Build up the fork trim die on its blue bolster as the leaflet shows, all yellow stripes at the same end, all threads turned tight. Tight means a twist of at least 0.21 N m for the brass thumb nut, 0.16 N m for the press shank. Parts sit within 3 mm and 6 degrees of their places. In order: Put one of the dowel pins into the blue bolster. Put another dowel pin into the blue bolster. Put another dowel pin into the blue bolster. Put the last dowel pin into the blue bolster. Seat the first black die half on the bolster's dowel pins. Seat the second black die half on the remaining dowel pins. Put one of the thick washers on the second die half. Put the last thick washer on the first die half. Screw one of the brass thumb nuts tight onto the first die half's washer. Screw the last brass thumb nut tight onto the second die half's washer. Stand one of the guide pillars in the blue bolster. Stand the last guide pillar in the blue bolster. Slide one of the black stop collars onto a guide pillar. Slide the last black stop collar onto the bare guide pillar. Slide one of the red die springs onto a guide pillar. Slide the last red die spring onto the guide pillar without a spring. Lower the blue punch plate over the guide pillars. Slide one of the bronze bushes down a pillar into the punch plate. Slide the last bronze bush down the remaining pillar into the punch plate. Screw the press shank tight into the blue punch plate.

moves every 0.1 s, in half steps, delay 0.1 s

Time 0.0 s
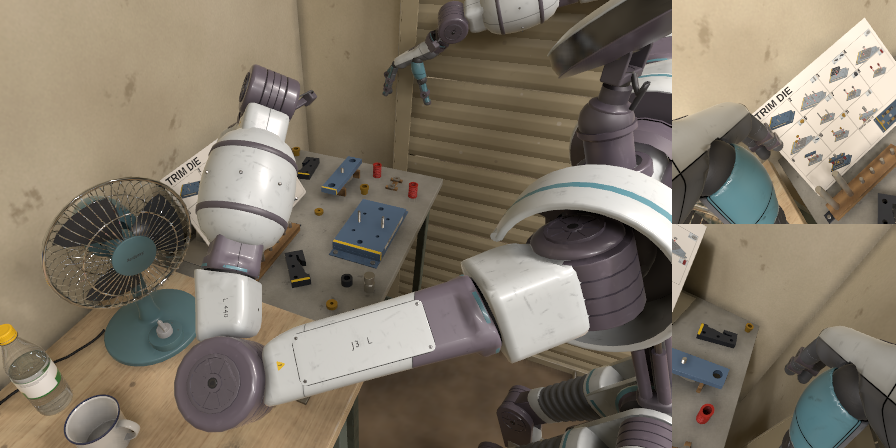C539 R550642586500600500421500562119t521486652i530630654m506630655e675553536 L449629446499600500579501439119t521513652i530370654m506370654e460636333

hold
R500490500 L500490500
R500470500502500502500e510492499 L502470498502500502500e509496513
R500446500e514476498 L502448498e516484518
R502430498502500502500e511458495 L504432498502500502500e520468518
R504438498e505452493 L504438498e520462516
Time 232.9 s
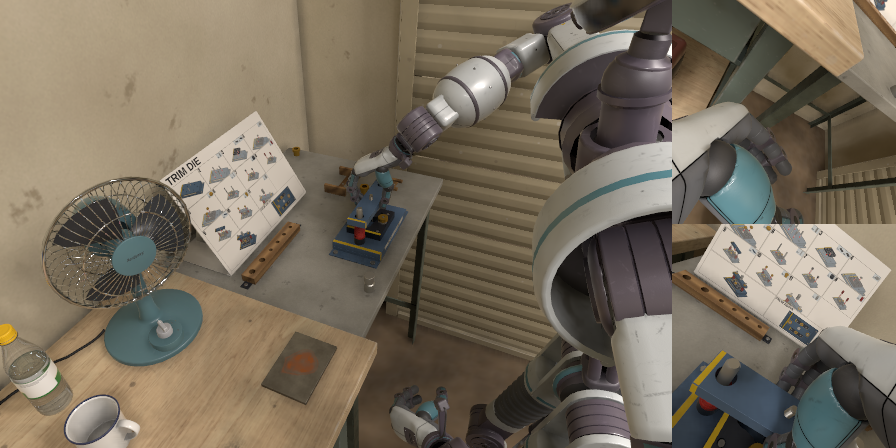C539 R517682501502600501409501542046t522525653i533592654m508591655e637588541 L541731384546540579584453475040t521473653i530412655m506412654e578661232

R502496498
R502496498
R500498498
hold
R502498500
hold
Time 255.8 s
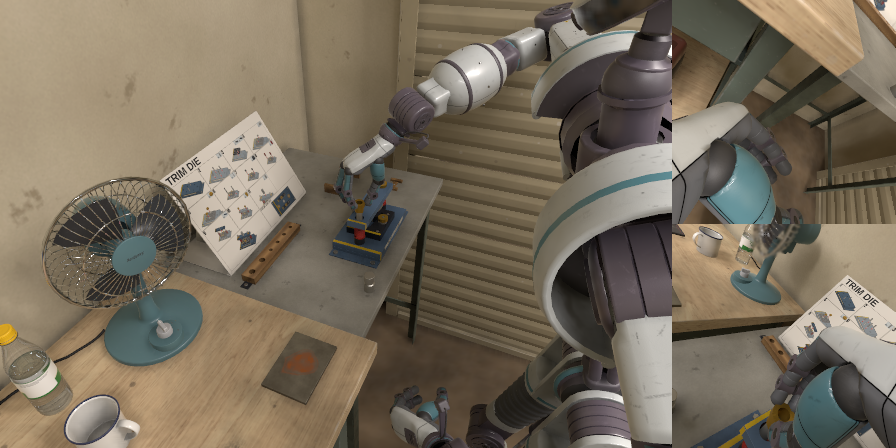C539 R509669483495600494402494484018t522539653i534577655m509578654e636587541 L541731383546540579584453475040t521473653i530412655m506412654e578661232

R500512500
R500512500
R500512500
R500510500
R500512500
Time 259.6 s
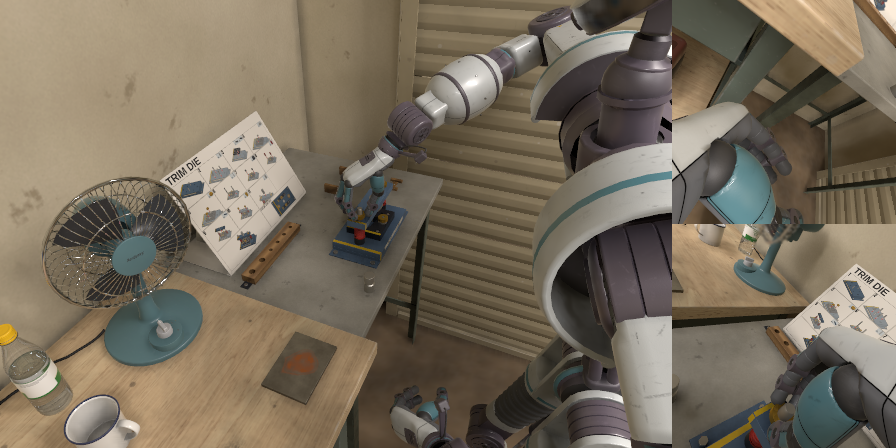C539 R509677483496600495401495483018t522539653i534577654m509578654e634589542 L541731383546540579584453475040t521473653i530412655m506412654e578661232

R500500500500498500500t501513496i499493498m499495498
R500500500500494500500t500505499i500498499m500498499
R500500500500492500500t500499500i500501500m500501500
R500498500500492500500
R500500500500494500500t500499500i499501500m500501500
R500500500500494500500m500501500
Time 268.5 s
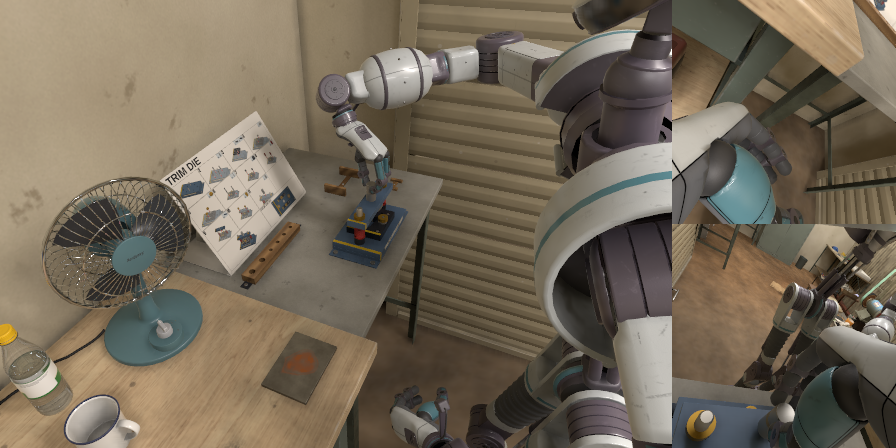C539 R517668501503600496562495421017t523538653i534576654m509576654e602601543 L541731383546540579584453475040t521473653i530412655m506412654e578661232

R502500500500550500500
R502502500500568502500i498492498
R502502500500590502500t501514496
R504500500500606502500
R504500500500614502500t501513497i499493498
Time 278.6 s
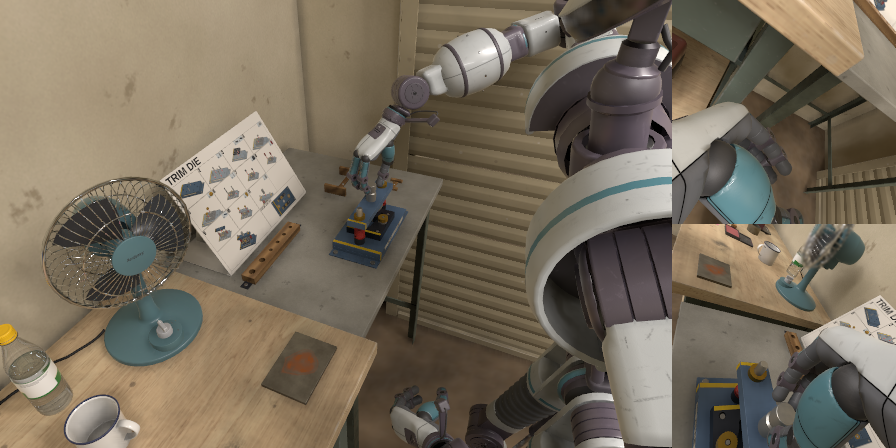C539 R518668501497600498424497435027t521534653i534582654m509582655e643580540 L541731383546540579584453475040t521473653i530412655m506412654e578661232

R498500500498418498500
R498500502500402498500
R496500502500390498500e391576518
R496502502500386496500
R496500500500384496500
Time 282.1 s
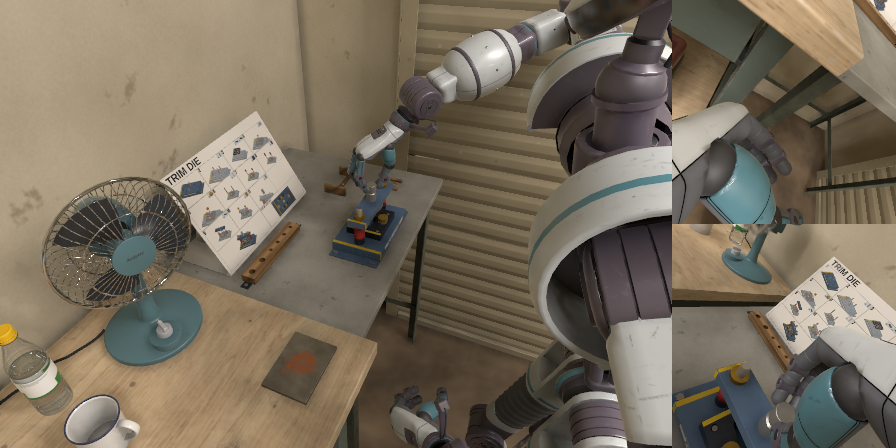C539 R518669501497600500400497493017t520539652i533577654m508577654e648577537 L541731383546540579584452475040t521473653i530412655m506412654e578662232

R500498498502562500500
R498500498502550502500
R498498500502526502500
hold
hold
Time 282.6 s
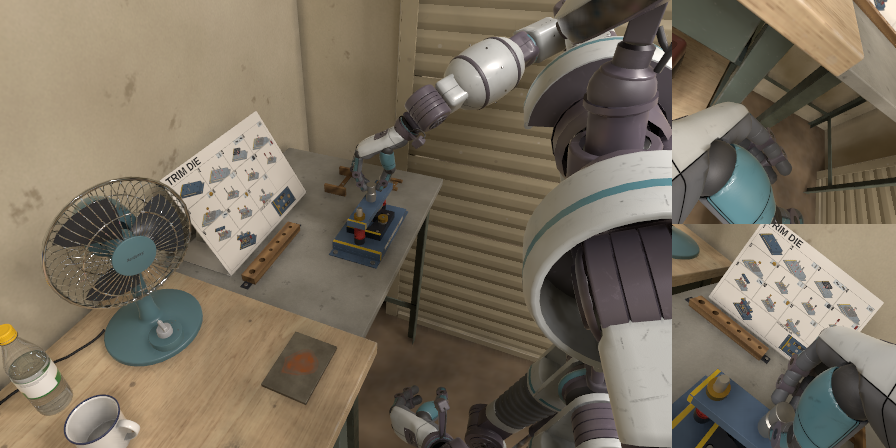C539 R518669501497600502405496531017t521539652i533577654m508577654e646580539 L541731383546540579584453475040t521473653i530412655m506412654e578662232

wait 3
R498498500
hold
hold
Rt502513497m500495498
R498498498500498500500t501506499i500497499m500497499
R498498498500494500500t500500499i500501500m499500500
R500498498500488500500t500500499m500501500
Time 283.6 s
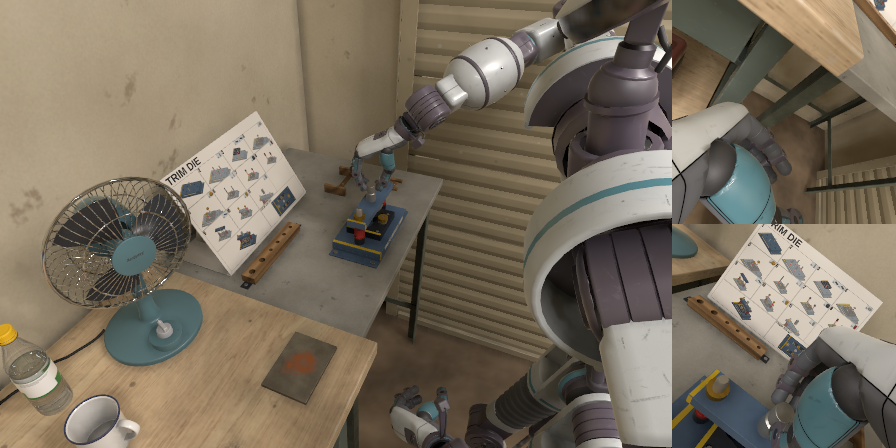C539 R518668501497600502405496530018t521538653i534577654m508577654e645580539 L541731383546540579584453475040t521473653i530412655m506412654e578662232

R500498498500482500500t500500499i500501500
R500498500500466500500i500501500m501501500
R500500500498450500500t500499500i500502500m500502500
R500500500498444500500
R500500502498446500500t500499500m500502499
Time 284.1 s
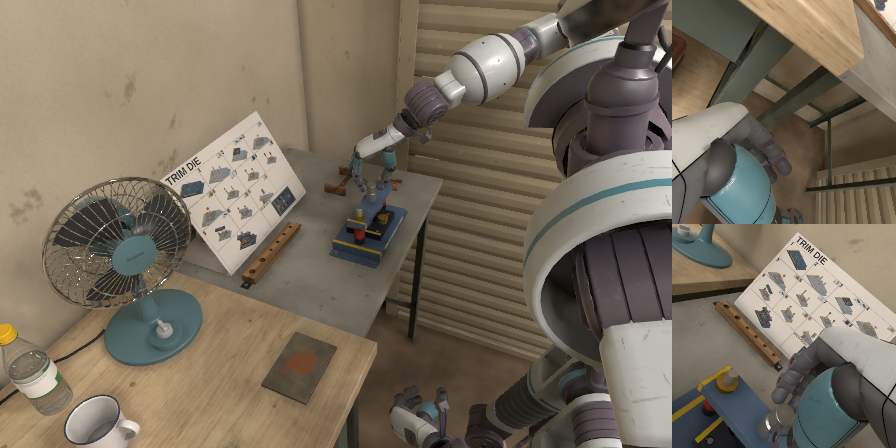C539 R518668501497600501400497501023t521536652i534580654m508579654e648577537 L541731383546540579584453475040t521473653i530412655m506412654e578662232

R500500504500448500500i500501500
R500500504500448500500
R500502502498448500500
R500500502498446500500t500500501m500501501
R500500502498444498500
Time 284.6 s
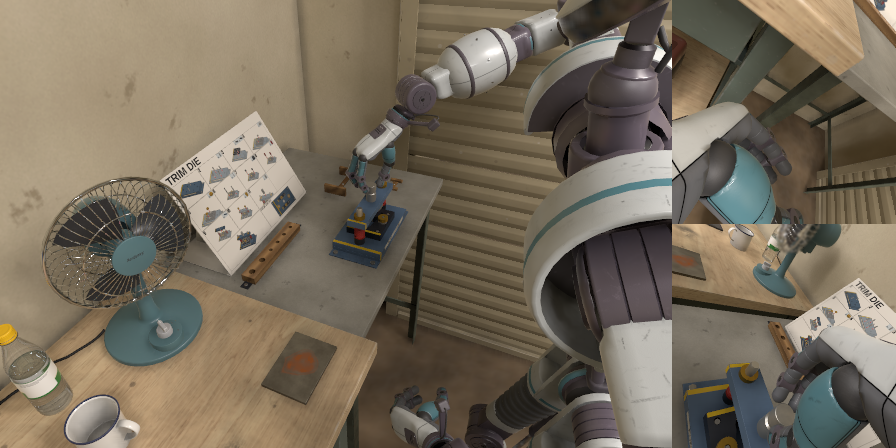C539 R518668501497600499411497455025t521535652i534581654m508581654e646578538 L541731383546540579584453475040t521473653i530412655m506412654e578662232

R498500500498442498500t500499501i500501500
R498500500498436498500
R498502500498418498500m501501500
R500502500498400498500
R498502500498388496500
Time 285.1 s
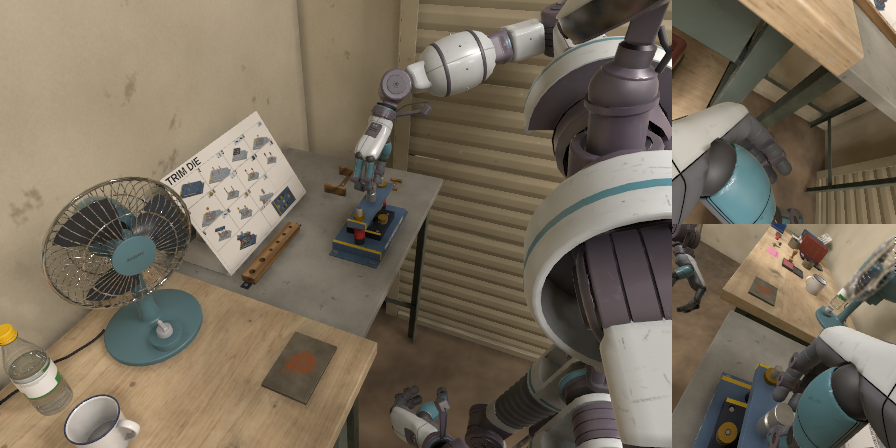C539 R518668501498600497453496412027t521534653i534582654m509582654e633590542 L541731383546540579584453475040t521473653i530412655m506412654e578662232

R496502500500386496500t500499500e378580510
R496502500500384496500
R496498500502386496500
R498504498503400494500
R498498498505420495500e416532492
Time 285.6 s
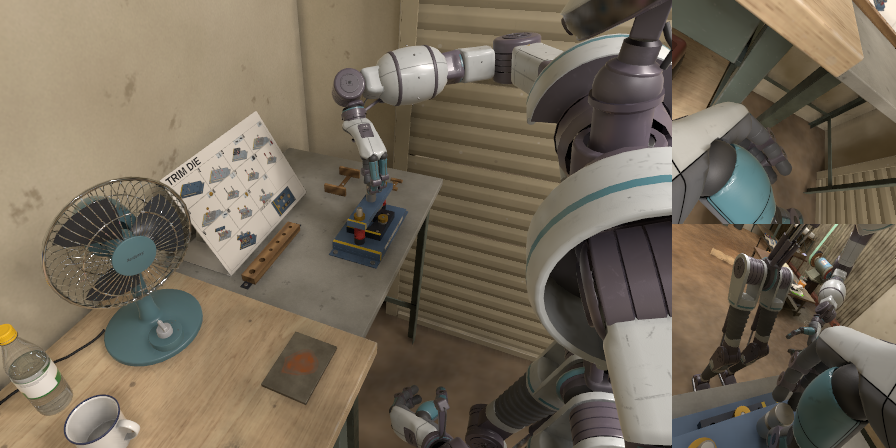C539 R517668501501600495550495413028t521534653i534582654m509583654e605607543 L541731383546540579584452475040t521473653i530412655m506412654e578661232

R500500500505452495500
R500500500502480496500
hold
R502500500
hold
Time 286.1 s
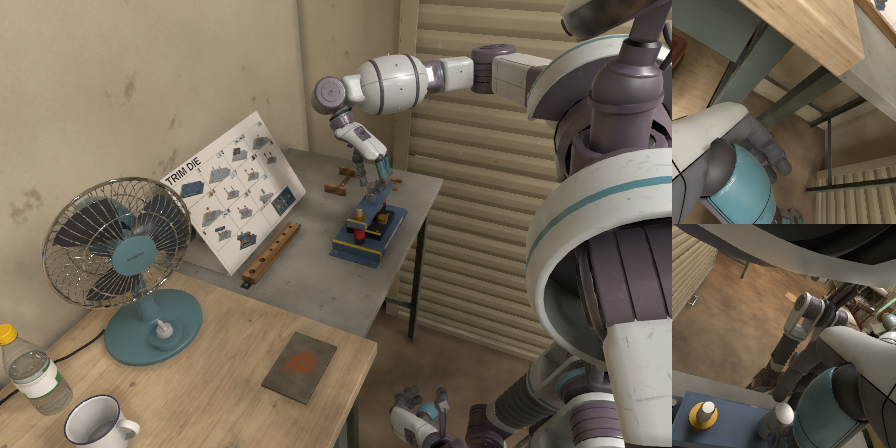C539 R517668501504600497572495431028t521534653i534582654m509583654e599609542 L541731383546540579584453475040t521473653i530412655m506412654e578661232

hold
hold
R502502500
hold
hold
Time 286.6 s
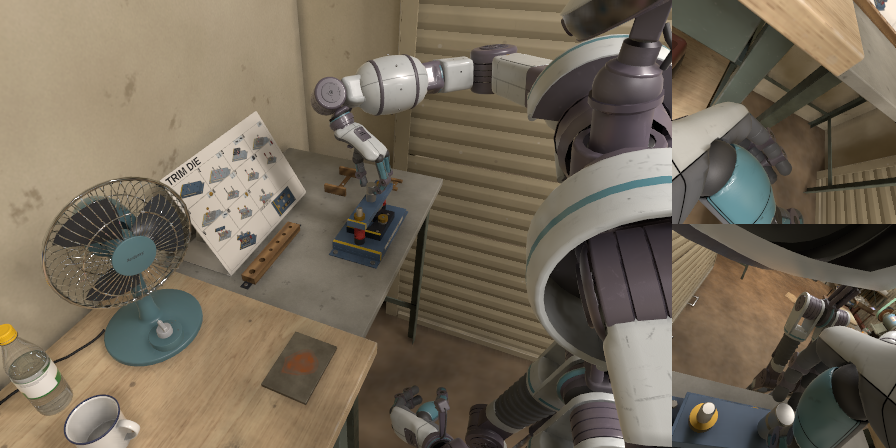C539 R518668501504600497572495431028t521534653i534582654m509583654e599609542 L541731383546540579584453475040t521473653i530412655m506412654e578661232

hold
R500500500500504500500t500502500i500499500m500498500
R500500500500506500500t500505500i500496500m500495500
R500500500500510500500m500495500
R500500500500518500500t500501500i500496500m500496500
R502500500500540500500t501504499i500500499m500499499
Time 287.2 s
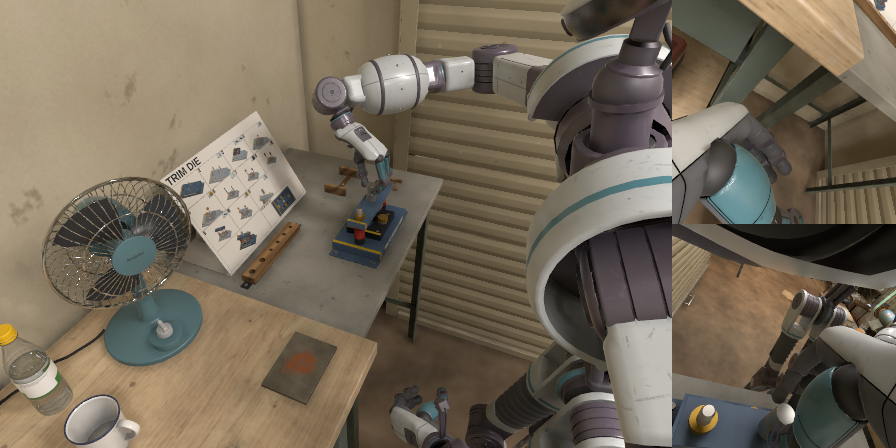C539 R517668501504600497568495427021t521536654i534578654m509578655e600608542 L541731383546540579584453475040t521473653i530412655m506412654e578661232

R502500500500564500500t501510497i499498499m499497498
R504500500500590502500t502516495i499495498m499494497
R504500500500606502500
R506498501500614504500t502514496i499494498m500494498
R504498498500614504500
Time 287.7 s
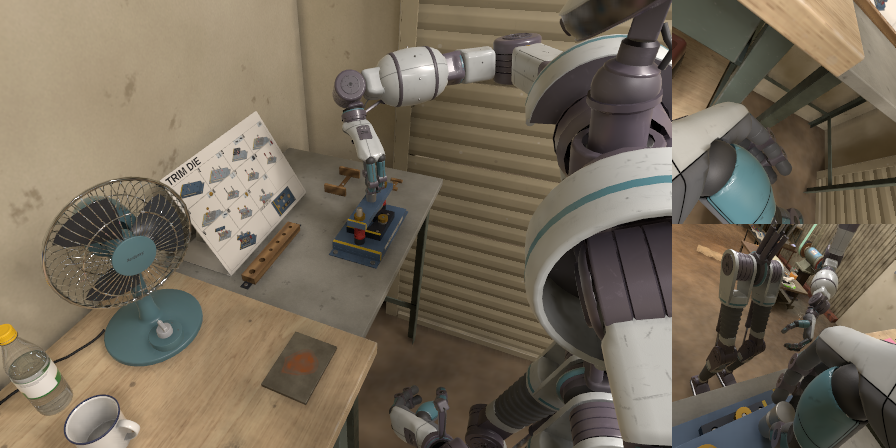C539 R518669501503600497504497400017t521539652i533578654m509577653e622598543 L541731384546540579584453475040t521473653i530412655m506412654e578661232

R504498498500608504500
R502498498500602504500i499494499
R502498498500588504500
R502498498500570504500
R502498498500558504500e540464487
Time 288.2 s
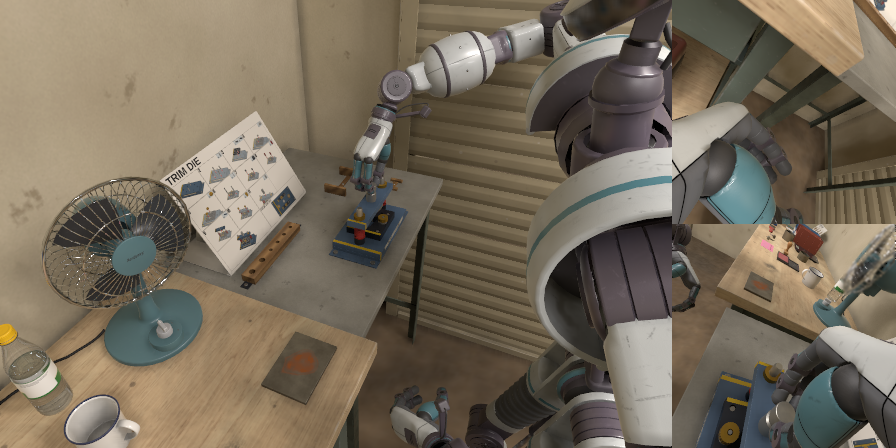C539 R518669501500600498425498433017t520539652i533577654m509577654e642581540 L541731383546540579584453475040t521473653i530412655m506412654e578661232

R500498498500554504500
R500498496500552504500
R502498496502550502500
R500498496502550502500
R500498496500550502500
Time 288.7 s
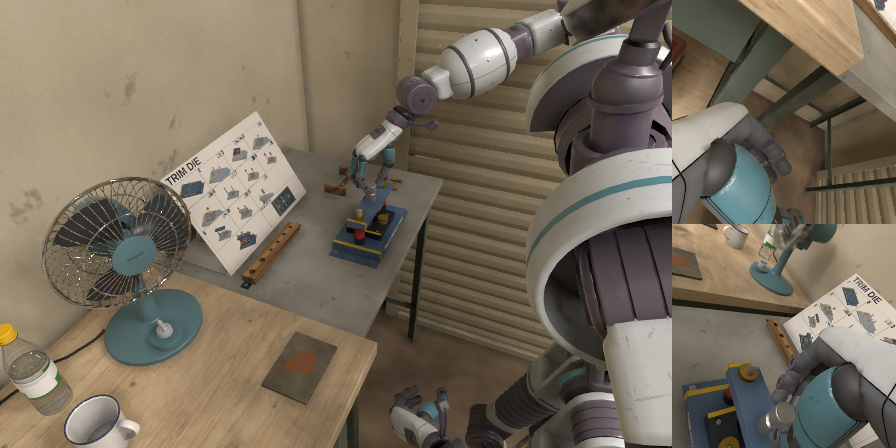C539 R518669501497600499402497479017t520539652i533577654m509577654e647575538 L541731383546540579584453475040t521473653i530412655m506412654e578661232

R500498496500550502500e504508498
R500500496502554500500
R498500498502562500500
R498498498502552500500
R498498498502528500500
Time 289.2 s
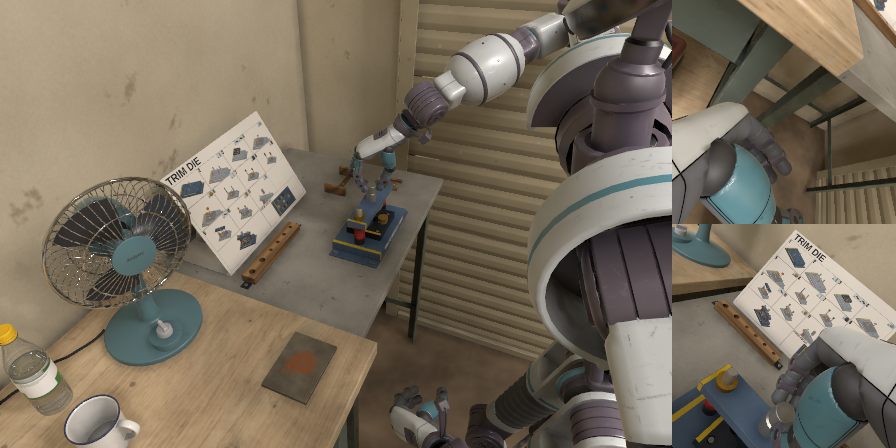C539 R518669501497600501403497524017t520539652i533577654m509577654e646579538 L541731383546540579584453475040t521473653i530412655m506412654e578661232

hold
hold
hold
R498498498500498500500t502507498i500497499m500497499
R498498498500494500500t499500500i500499500m500499500
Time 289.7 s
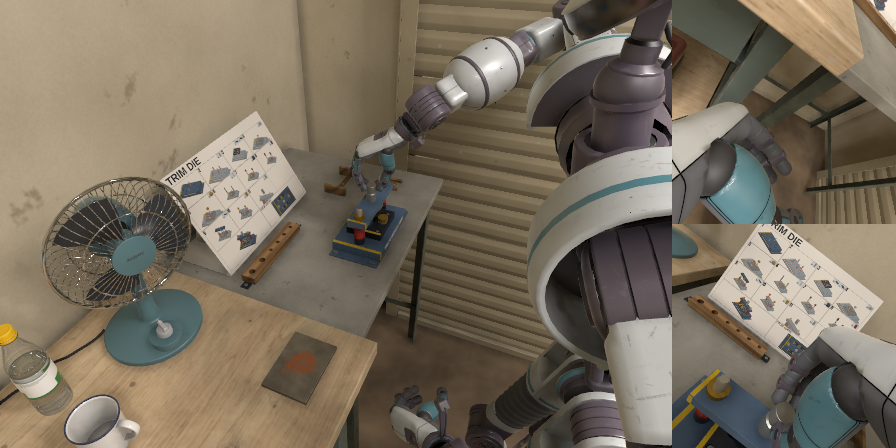C539 R518669501497600502405497530017t520539652i533577654m509577654e645579539 L541731383546540579584453475040t521473653i530412655m506412654e578661232

R500498498500488500500t500499500i500501500m500501500
R500498498500482500500
R500500498500466500500t500500499i500502500m500502500
R502500500500450500500t500499500
R502500502500444500500i500502500m500502500
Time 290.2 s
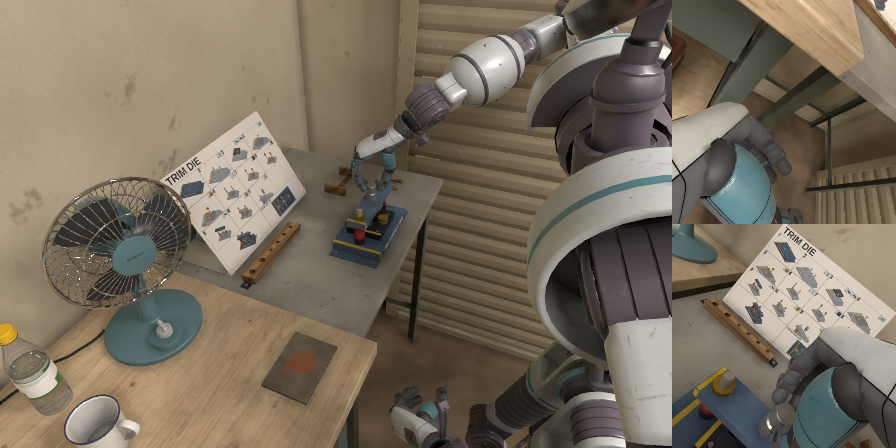C539 R518669501497600501401497511022t520536652i533579654m509579654e647577538 L541731383546540579584453475040t521473653i530412655m506412654e578661232

R500500502498446500500t500499500
R498498502498450500500m500501499
R500500504498452500500
R500500504500450500500t501499500m500501500
R500500502500446500500i500501500
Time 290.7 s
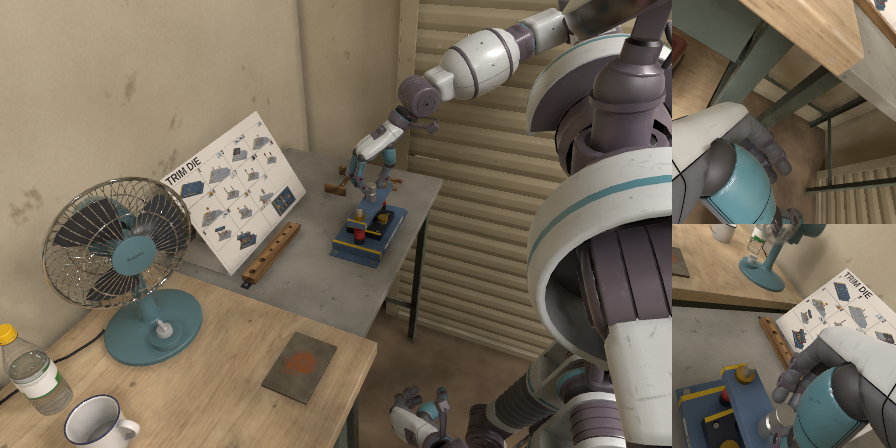C539 R518669501497600499406497465025t520535652i533580654m509581653e646576538 L541731383546540579584453475040t521473653i530412655m506412654e578661232

R500500502498444498500
R498502502498442498500t501499501
R498500502498438498500
R500502500498420498500i500501500
R500500500500402498500
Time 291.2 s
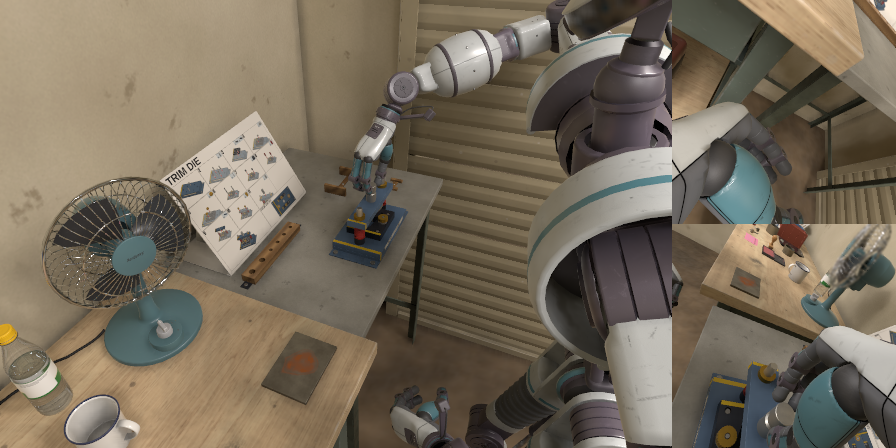C539 R518668501497600498437496422027t521534653i533581654m509582654e637585541 L541731383546540579584453475040t521473653i530412655m506412654e578661232

R496502500500390496500
R496502502501386494500e380584512
R496502502501384494500
R496498500502386496500
R498498498502398496500
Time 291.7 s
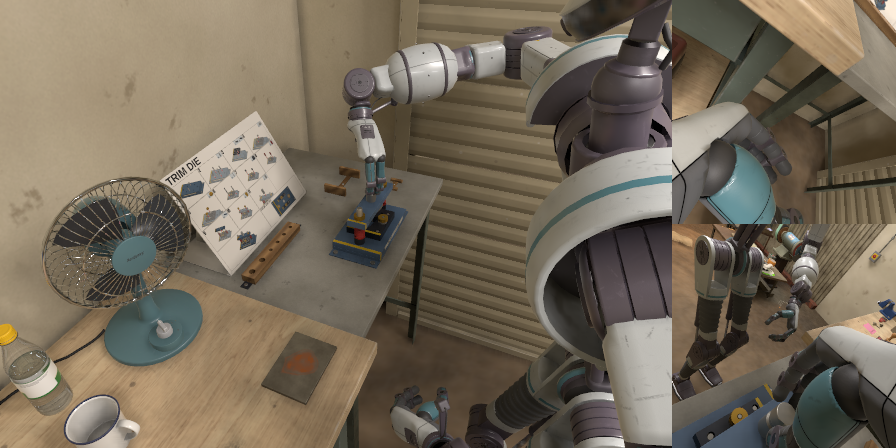C539 R517669501500600495531495405027t521534653i533582654m509582654e610604543 L541731384546540579584453475040t521473653i530412655m506412654e578661232

R500500500505416495500
R500500500505450495500
R500500500504480496500
hold
hold
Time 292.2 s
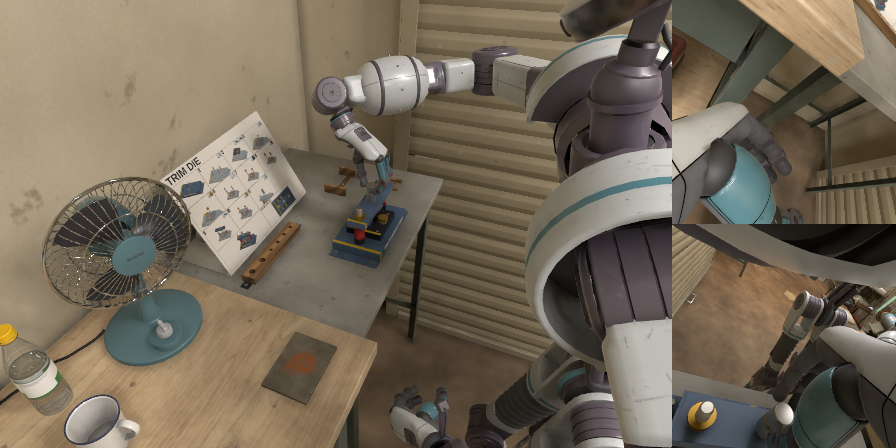C539 R517668501503600497572495431027t521534653i533582654m509582654e599610542 L541731383546540579584453475040t521473653i530412655m506412654e578661232

hold
R500500500500500498500
R500500500500502498500t500504500i500499501m500498501
R500500502500504500500t500506500i500497501m500496501
R500500502500508500500i500496500m500496500
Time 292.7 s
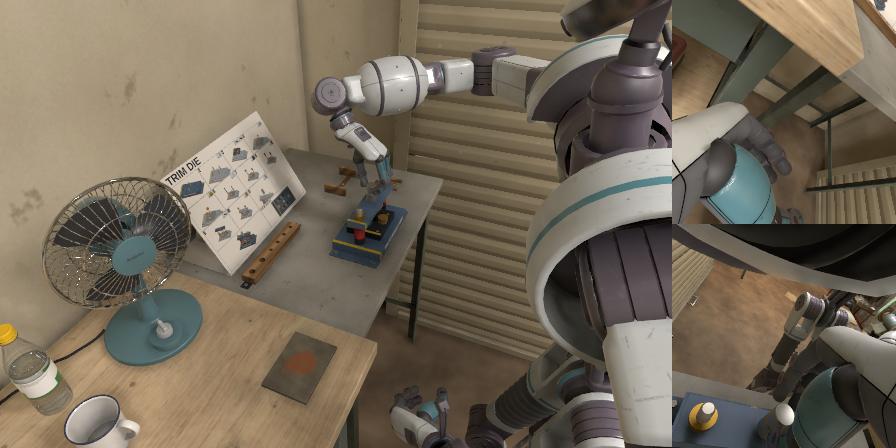C539 R517668501504600497572495431025t521535654i533582655m509581655e599610542 L541731383546540579584453475040t521473653i530412655m506412654e578661232

R502500500500512500500t500502499i500499499m500499499
R502502500500526500500t501507498i500498499m500498499
R502500500500550500500t502513496i500496499m500495498
R504500500500574500500t502516495i499493498m500494497
R504500500500596502500
